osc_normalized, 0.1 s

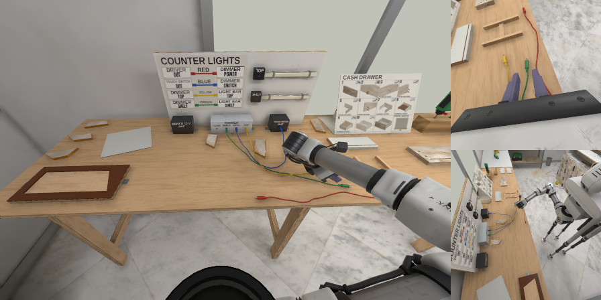R 601 -417 68, -5 -78 -62, -100 7 -1, 26. Base. Head -4 41. Camera 254 -6 510, 75 -5 -66, -7 -100 0

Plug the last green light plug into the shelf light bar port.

[0.000, 0.000, 0.000, 0.000, 0.000, 0.000, 0.52, 0.000, 0.000, 0.000, 0.000, 0.000]
